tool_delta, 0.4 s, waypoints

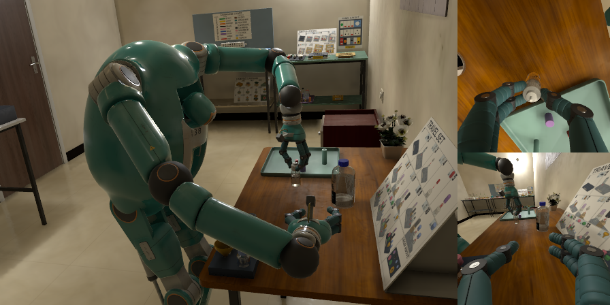R 167 474 838, 32 15 94, 95 0 -32, 48, tips 0 -33 145, 12 32 147, -12 32 146. L 181 513 1252, 3 100 -3, -70 4 71, 17, tips 0 17 145, 12 -19 146, -12 -17 146. Base. Camera 587, -3 34 94, 100 8 0

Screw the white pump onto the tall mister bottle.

R500500500500500500501t500500500i500501500m500501500 L498499504499503603485t500475488i500521492m500520492 B500500500
